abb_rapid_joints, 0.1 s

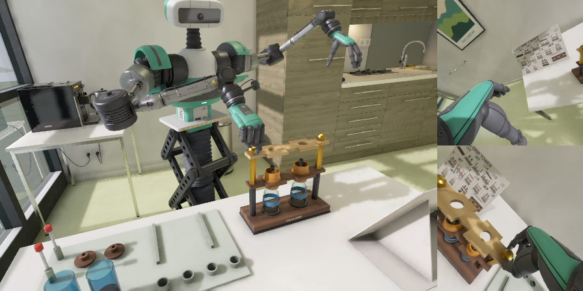R joints 72 47 -70 122 44 -91 73, 474 -113 1017, 0 0 -100, 100 -9 0, 10, tips 15 29 125, 17 64 126, 7 44 70, -10 40 62, -22 40 56. L joints 88 98 -56 103 93 -81 6, 410 489 1205, 0 0 -100, -100 1 0, 96, tips 15 12 123, 21 -106 124, 4 -106 125, -13 -107 122, -28 -104 102. Torso joints 307. Base. Camera 952 -597 1309, -74 55 -38, 62 79 -5
T_ROB_R: MoveAbsJ [72.2,46.8,-70.3,121.6,43.7,-90.6,72.9], vmax, fine, tool0;
T_ROB_R: g_MoveTo 10.3;
T_ROB_R: Set_thumb [15.4,28.8,125.0];
T_ROB_R: Set_index [16.7,64.5,125.6];
T_ROB_R: Set_middle [6.5,43.6,70.1];
T_ROB_R: Set_ring [-9.7,40.2,62.2];
T_ROB_R: Set_little [-22.0,40.1,55.9];
T_ROB_L: MoveAbsJ [88.0,97.6,-55.9,103.0,93.5,-80.9,6.3], vmax, fine, tool0;
T_ROB_L: g_MoveTo 96.0;
T_ROB_L: Set_thumb [15.1,12.0,123.1];
T_ROB_L: Set_index [21.1,-105.7,124.2];
T_ROB_L: Set_middle [4.0,-106.2,125.3];
T_ROB_L: Set_ring [-12.5,-106.9,121.6];
T_ROB_L: Set_little [-28.1,-104.4,102.2];
Set_torso [306.9];
Set_base [0.0,0.0,0.0];

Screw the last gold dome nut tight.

T_ROB_R: MoveAbsJ [72.2,46.7,-70.3,121.6,43.7,-90.7,72.9], vmax, fine, tool0;
T_ROB_R: g_MoveTo 10.0;
T_ROB_R: Set_thumb [16.8,26.2,124.5];
T_ROB_R: Set_index [14.3,67.9,125.6];
T_ROB_R: Set_middle [6.5,43.5,69.7];
T_ROB_R: Set_ring [-9.8,40.2,61.7];
T_ROB_R: Set_little [-21.8,40.1,55.5];
